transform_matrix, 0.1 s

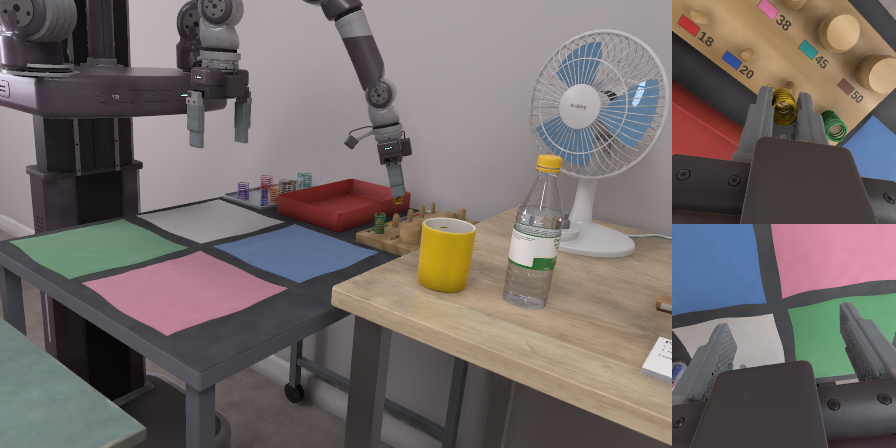R 350 -13 245, 0 0 -100, 0 -100 0, 94. L 476 417 109, 23 14 -96, 49 -87 -1, 21. Base. Camera 1157 -701 421, -58 76 -30, 78 62 7
right matrix: 1.000 0.000 -0.001 0.350 0.000 -1.000 -0.002 -0.013 -0.001 0.002 -1.000 0.245; gripper: 0.094
left matrix: 0.842 0.486 0.232 0.476 0.467 -0.874 0.136 0.417 0.269 -0.007 -0.963 0.109; gripper: 0.021
base: 0.000 0.000 0.000

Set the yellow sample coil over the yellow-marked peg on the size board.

right matrix: 1.000 0.000 -0.001 0.350 0.000 -1.000 -0.001 -0.012 -0.001 0.001 -1.000 0.245
left matrix: 0.854 0.464 0.234 0.482 0.448 -0.886 0.123 0.410 0.264 0.000 -0.964 0.096; gripper: 0.018
